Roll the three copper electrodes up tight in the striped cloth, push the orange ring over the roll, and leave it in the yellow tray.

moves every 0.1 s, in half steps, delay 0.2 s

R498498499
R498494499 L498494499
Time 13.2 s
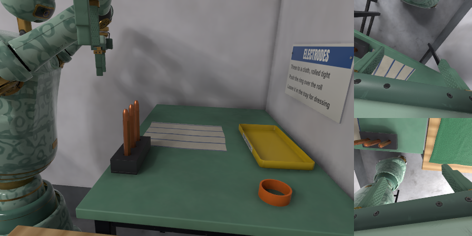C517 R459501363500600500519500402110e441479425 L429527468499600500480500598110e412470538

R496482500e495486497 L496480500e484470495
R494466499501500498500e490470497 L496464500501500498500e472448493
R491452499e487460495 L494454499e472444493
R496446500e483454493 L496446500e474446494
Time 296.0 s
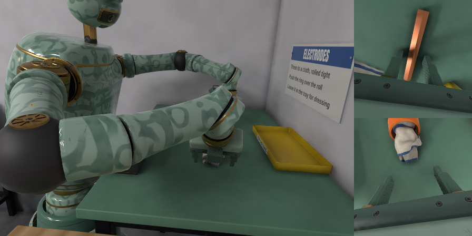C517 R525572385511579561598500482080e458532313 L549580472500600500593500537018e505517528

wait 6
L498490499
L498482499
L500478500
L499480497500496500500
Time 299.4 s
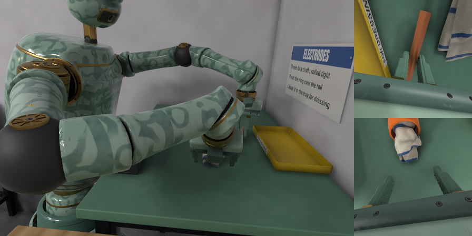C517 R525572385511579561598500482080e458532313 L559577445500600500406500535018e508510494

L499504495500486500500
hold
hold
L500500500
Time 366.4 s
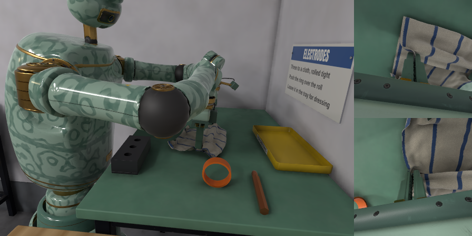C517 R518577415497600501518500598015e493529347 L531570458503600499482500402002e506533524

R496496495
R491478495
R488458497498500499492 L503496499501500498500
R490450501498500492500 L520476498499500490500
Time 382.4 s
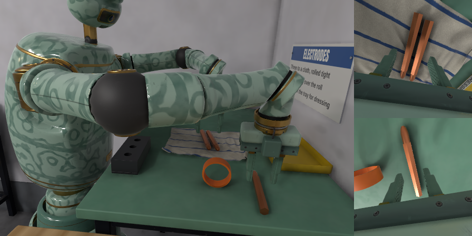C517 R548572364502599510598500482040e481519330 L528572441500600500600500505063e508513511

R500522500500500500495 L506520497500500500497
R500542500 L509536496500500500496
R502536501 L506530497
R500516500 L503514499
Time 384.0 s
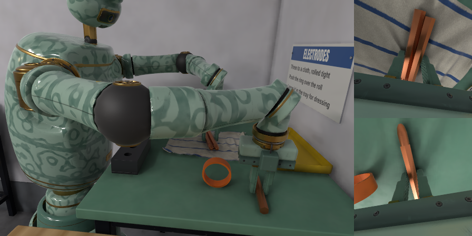C517 R549580366502599510598500482018e482524331 L530579440500600500600500505034e509518509

R499480502 L511502497500504500500
R499482502 L517502494500508500500
R499488502 L521502491501510498500
L521502491499510497500
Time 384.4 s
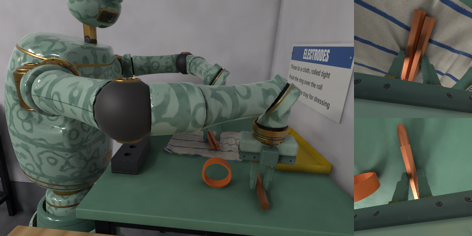C517 R549577366502599510598500482018e482522331 L532579439499600500600501501034e509519507

L521502491499510497500
L521502491500510500500
L520502493500510500500
L520502493501508498500
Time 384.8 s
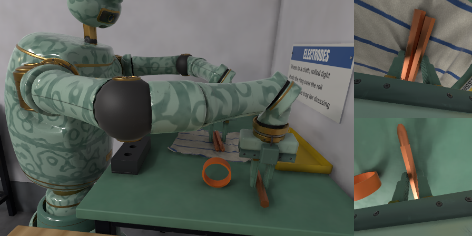C517 R549577366502599510598500482018e482522331 L536579438500600500600500495034e509520505

L518500492499506497500
L517502494499506497500
L517502494500508500500
L518502492500508500500
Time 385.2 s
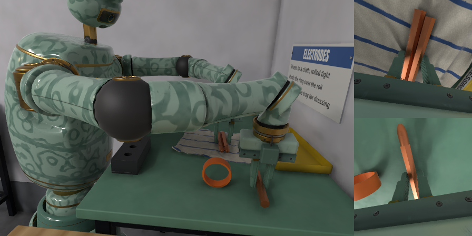C517 R549577366502599510598500482018e482522331 L541579436500600500599500488034e509521501

L518502492501506498500
L517502494501506498500
L511502497
hold
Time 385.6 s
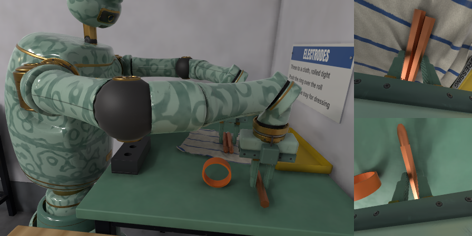C517 R549577366502599510598500482018e482522331 L545579434499600500598501483033e509523497

hold
hold
hold
hold
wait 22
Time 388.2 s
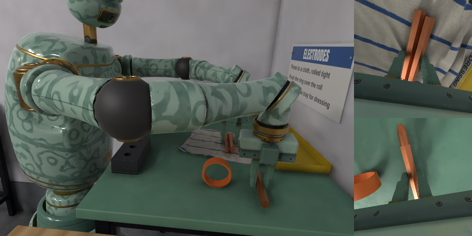C517 R549577366502599510598500482018e482522331 L546579434500600500598500482033e509523496

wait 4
L489502503498496499500
L480502507498494499500
L475502511500494500500
L473502510500492500500
L475502511500492500500
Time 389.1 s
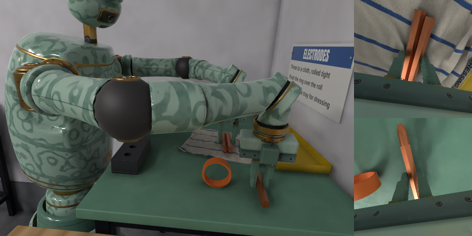C517 R549577366502599510598500482018e482522331 L542579435500600500599500486033e509522500

L474502513500492500500
L474502513500492500500
L473502510500492500500
L473502510499492502500
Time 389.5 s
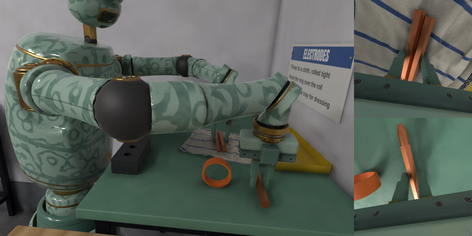C517 R549577366502599510598500482018e482522331 L537579438500600500600500492033e509520505

L473502510499492502500
L473502510500492500500
L475502511500494500500
L484500507
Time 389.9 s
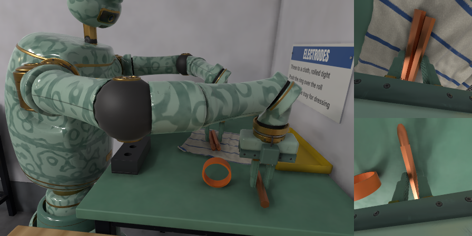C517 R549577366502599510598500482018e482522331 L531579439500600500600500498033e509519508

L494500503
L499496502
L500490500
L500486500
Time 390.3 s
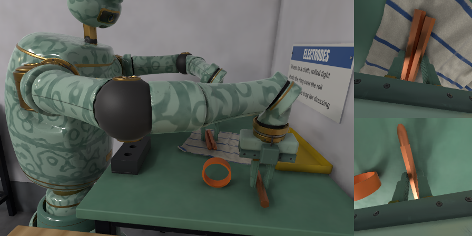C517 R549577366502599510598500482018e482522331 L529579440500600500600500499033e509518510

L498484499
L498486499
hold
hold
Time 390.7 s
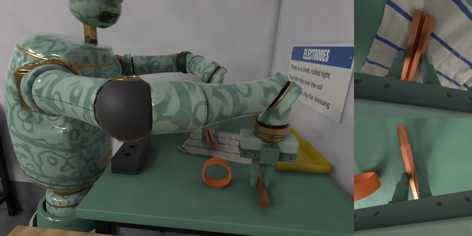C517 R549577366502599510598500482018e482522331 L529577440500600500600500499033e509517509

hold
hold
hold
hold
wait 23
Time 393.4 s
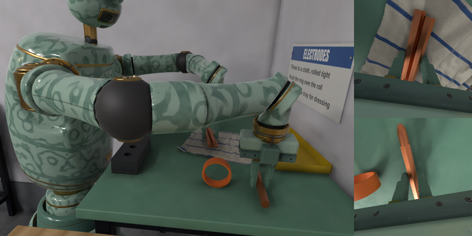C517 R549577366502599510598500482018e482522331 L529577440500600500600500499033e509517509

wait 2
L497496501500502500500
L493496500500514500500
L491498499500530500500
L489500498500536500500
L489500498500534500500
L491500499501524498500
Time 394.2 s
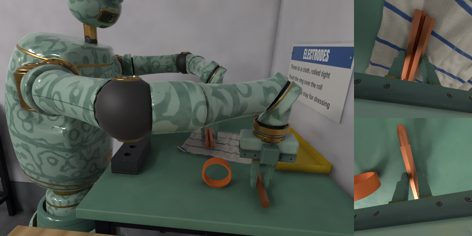C517 R549577366502599510598500482018e482522331 L528578440500600500599500484033e509519510

L494502499501512498500
L496504500500508500500
L496504500500506500500
L497504501
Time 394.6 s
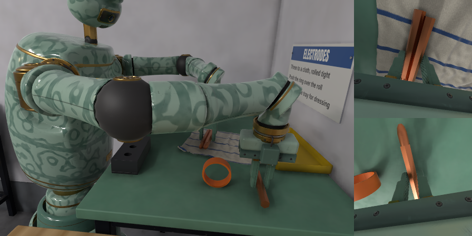C517 R549577366502599510598500482018e482522331 L527579440500600500595500468033e509521510

L499504502500500500510
hold
L500502500
hold
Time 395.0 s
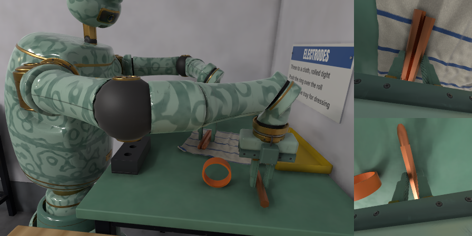C517 R549577366502599510598500482018e482522331 L527580440500600500594500467043e509522510

L497492501
L499472502497500501500
L500454507495500501503
L507452525491500504500
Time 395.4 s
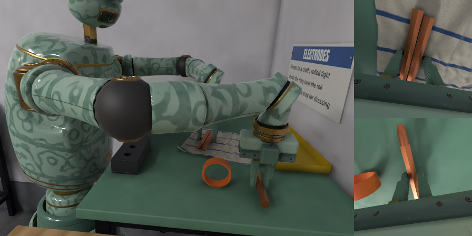C517 R549577366502599510598500482018e482522331 L527578440500600500594500467043e509520510

L512462546485500505500
L518472568483500506500
L523480583482500508500
L526480587479500509500
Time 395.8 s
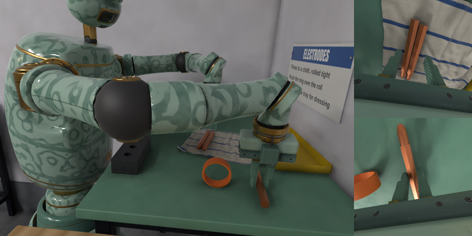C517 R549577366502599510598500482018e482522331 L529569447497600491594500467046e507519523

L526480587479500509500
L525482589479500509500
L523484583482500508500
L515488550489500503500
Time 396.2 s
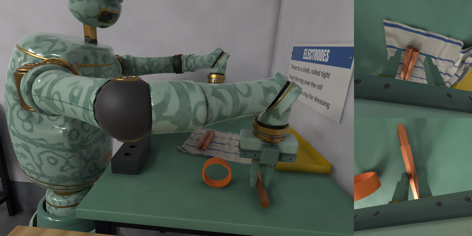C517 R549577366502599510598500482018e482522331 L535565466491596474594500467046e499523542

L504494516497500501500
hold
hold
R507486536
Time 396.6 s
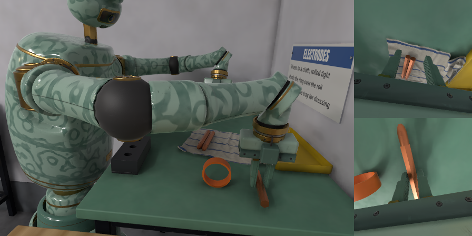C517 R549577366502599510598500482018e482522331 L538563476489594467594500467046e497524546

R512476572500502500500
R514474584
R513476581501502498500
R509476579501502498500
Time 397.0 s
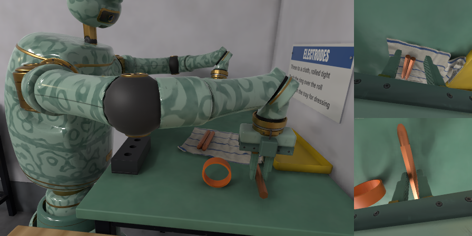C517 R551574376502600510598500481018e487520338 L538563476489594468594500467046e497524546

R502478580500502500500
R487484583500504500500
R473488582502506501500
R463492580502508501500
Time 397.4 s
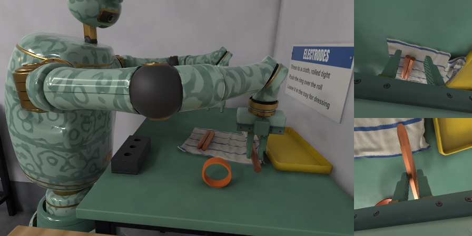C517 R552570394502600509598500479018e493517348 L538563475489594468594500467046e497524546

R454498580500508500500e508480523
R448500578500508500500
R448498578502506501500
R448498578502506501500
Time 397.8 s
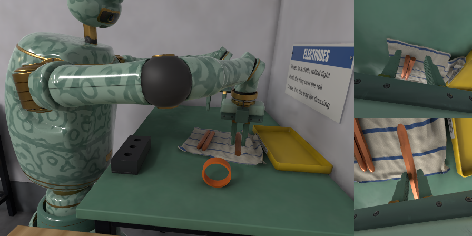C517 R544569412503600509596500473018e495513353 L538563475488594468594500467046e497524546

R449498579500508500500
R453502572500508500500
R459508559
R470514540502502501500
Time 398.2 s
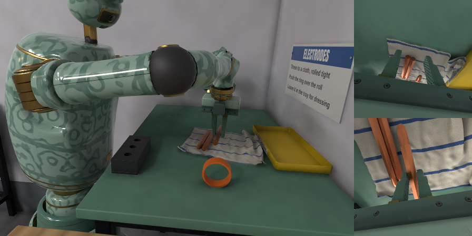C517 R533570430503600509595500468018e498510362 L538563476489594468594500467046e497524546

R480518523
R491512508
hold
hold
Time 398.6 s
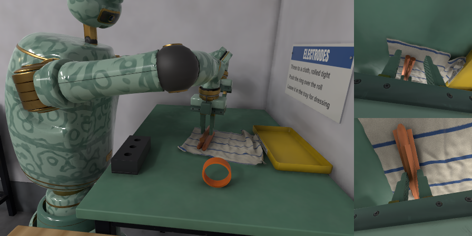C517 R527573438503599510594500466018e499511366 L538563476489594468594500467046e497524546

hold
R498500499
R500504500
R501506498
R501504498
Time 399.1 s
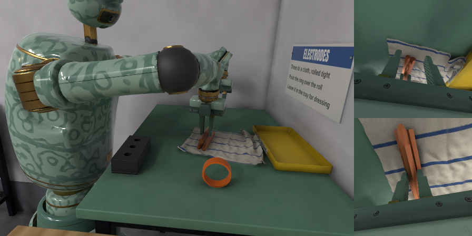C517 R527574438503599510594500466018e499512366 L538563476489594468594500467046e497524546

R498502499
R498500499
hold
R500500500
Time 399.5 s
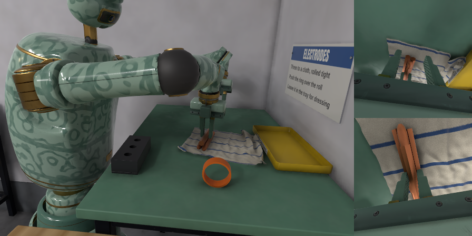C517 R527576438503599510594500466018e499513365 L538563476489594468594500467046e497524546

hold
R497498501
hold
hold
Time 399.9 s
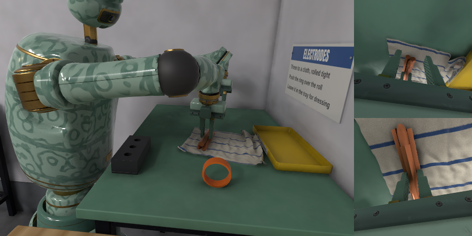C517 R527576438503599510594500466018e499513365 L538563476489594468594500467046e497524546

hold
R498500499
hold
R497500498500500500505
R498498499 L498500499
R498500499500500500510
R499500502500500500507
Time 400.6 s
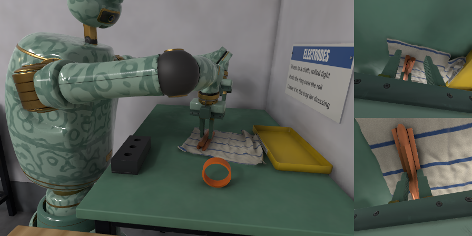C517 R527576437503599510594500466018e499513365 L538563475489594468594500467046e497524546

R499496502
R498480499
R498466496500500500506
R496462491501500498500
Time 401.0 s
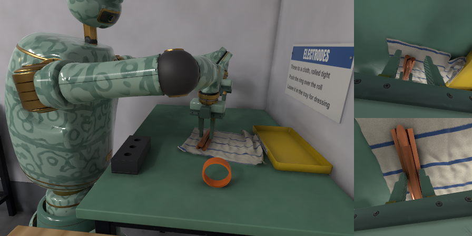C517 R527575437503599510594500466025e499512365 L538563475489594468594500467046e497524546

R492466482501500498509
R487470467503500499500
R483474462505500499500
R487484474
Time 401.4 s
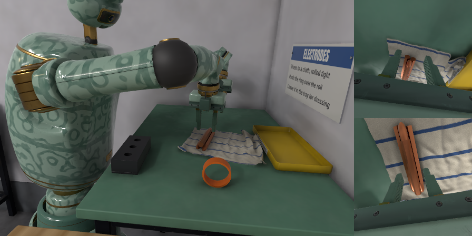C517 R525567433504599511594500466040e496508360 L538563475489594468594500467046e497524546

hold
hold
hold
R481500489498472499496 L486500496503530495495
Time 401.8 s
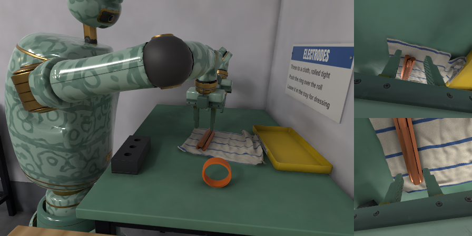C517 R524565430505599513594500466040e495507356 L538563475489594468594500467046e497524546

R463500481497442498492 L471502495506558490489
R456500477497432498500 L467504493506566485500
R455500478495432497496 L469504494506568485494
R458502480495434497500 L471506495507566488500
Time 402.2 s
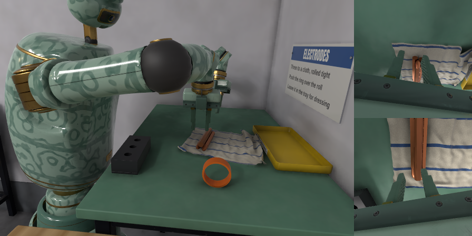C517 R518565427501599512600498501032e494510352 L533564474486596475577495436035e498525544

R460502481494434499500 L470508492507566488497
R465508484496434500500 L469510489507566488500
R470512492497434498500 L470512487507566488500
R479518500495434497500 L470518480507566488500
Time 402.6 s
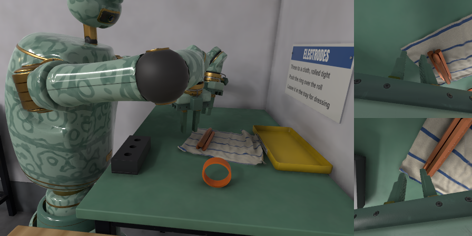C517 R509566423498600508586498551028e493514348 L527566473486598488534494406026e500527541

R485522505495432497497 L468524475506566485500
R490524510497434498500 L469526473506566485500
R491524511497438498500 L471526474507560488500
R494516506497462498500 L482514483504536493500
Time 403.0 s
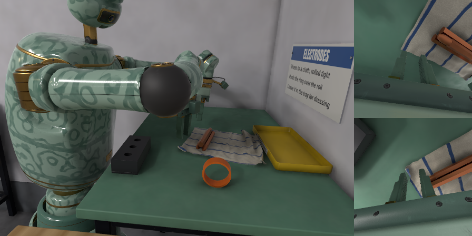C517 R506571423497600504555499584025e494519350 L521570469492600498489497401026e502530537

R496504502498488499500 L494504494501512498500
hold
R500498500
R500502500 L497502501
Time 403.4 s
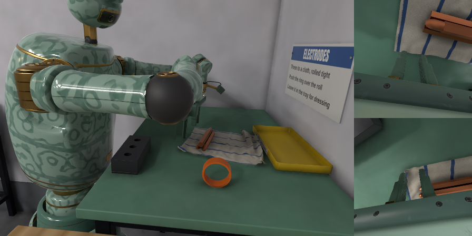C517 R505573424497600501533500594025e496523353 L518573466497600502466500406026e503533533

R494520503 L492520502
R490536506 L486536504
R493530505 L492530502e494532503
R496518502 L497516501
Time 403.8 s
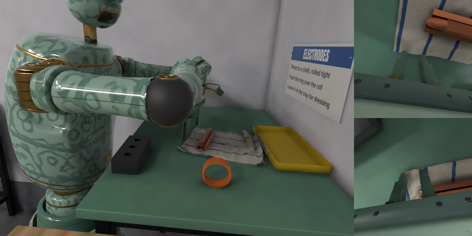C517 R504576425497600501534500594025e496524353 L517576466497600502466500406026e503535534

R498512499 L498510499
R498508499 L497510501
R498504499
hold
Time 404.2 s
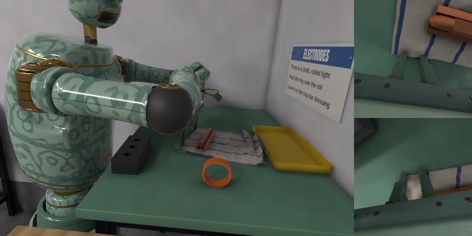C517 R504581425497600501534500594025e496528353 L516580466497600501466500406026e502540534

L500504500
hold
R500504500500500500497 L500504500500500500497
R499504502497500501500 L498504499500500500496
R499504502496500502496 L498504499502500501494
R501504503 L498504499
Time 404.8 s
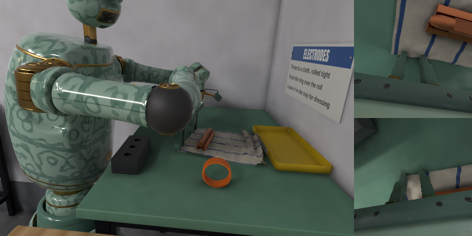C517 R504581425497600500534500594022e496528354 L516580466497600501466500406022e502540534

R501504503499500502493 L498504499500500500494
R501504503 L498504496
R501504503499500502496 L499504497502500501496
R501504503 L499504497
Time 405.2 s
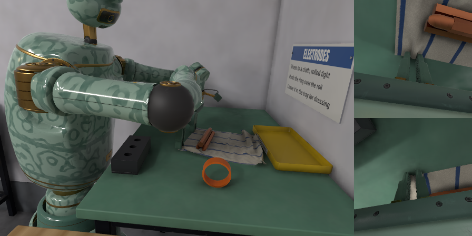C517 R504581426496600499533502594012e497527355 L516580465497600501466500406012e502540534

R501504503500500500495 L498504499500500500495
L497504498
R498504503 L497504498
R499502502 L499502497
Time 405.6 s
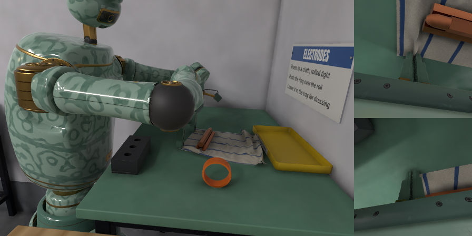C517 R504581426496600499533502594002e497527356 L516580465497600501466500406005e502540533

R499496502 L498498499
R503484499503500499500 L501486498
R504474498505500499500 L504474498
R501482498 L501478498
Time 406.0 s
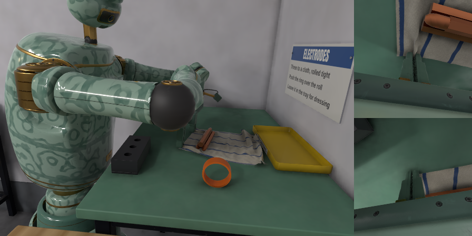C517 R504580427496600499533502594002e497526355 L516580465497600501466500406004e503539533

R500494500 L500492500
hold
hold
hold
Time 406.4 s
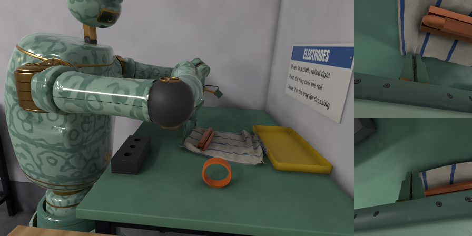C517 R505577426497600501533500594002e497525355 L516577464497600501466500406004e503537532

R506486497501500505500 L506486497501500505500
R517474494505500512500 L517476494505500512500
R524472491506502513500 L524474491505500515500
R524476491505500515500 L524476491505500515500
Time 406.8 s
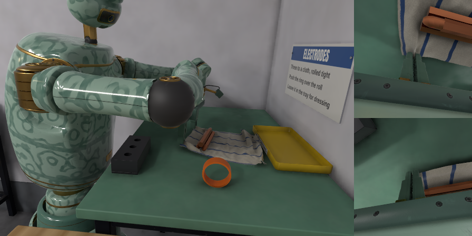C517 R506575426494600502533500594002e496524354 L518575464494600502466500406004e504534530

R526482492505500515500 L524480491505500515500
R526488492505500515500 L524486491505500515500
R524492491505500515500 L523492492505500512500
R520496493505500512500 L520498493505500512500
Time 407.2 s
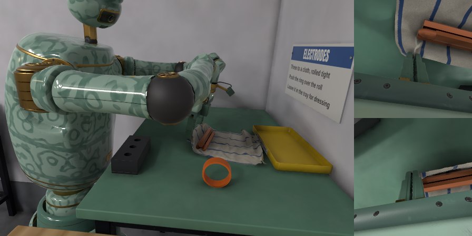C517 R512570424482598506534500594002e496523354 L523570462481598506466500406004e507528523

R517500494504500509500 L517500494505500512500
R515502495504500509500 L515500495504500509500
R507502495 L507500495
R501500498 L503500499
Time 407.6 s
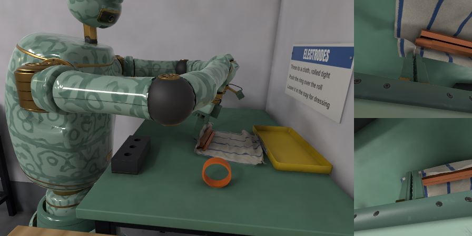C517 R517570422473596510534500594002e497525355 L528570460472595510466500406004e508526517

hold
R500498500500500500500
hold
hold
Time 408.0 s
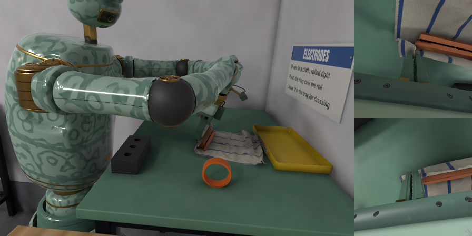C517 R517570422471595510534500594002e497525355 L529570460471595510466500406004e509526516

hold
R504498498 L503500499
R509500496500500500510 L508500498502500501510
R506500497 L506500497502500501508
R501500498500500500512 L503500499500500500510
